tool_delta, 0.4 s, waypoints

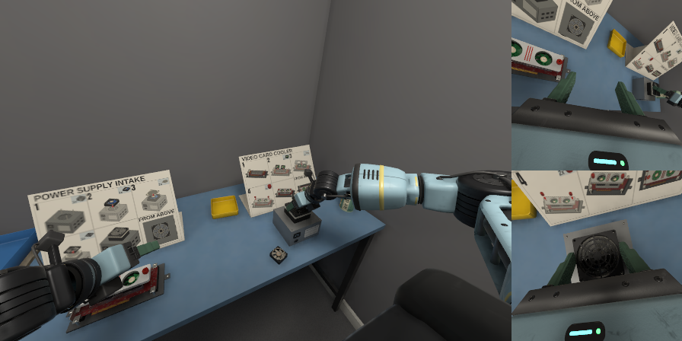R 175 466 550, -22 83 52, 92 -1 40, 79. L -276 367 254, 6 63 77, 85 -44 29, 73. Base. Camera 602, 0 48 88, 100 0 0

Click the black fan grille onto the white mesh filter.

R502500495500500500518 L499499500500500500500 B500500500
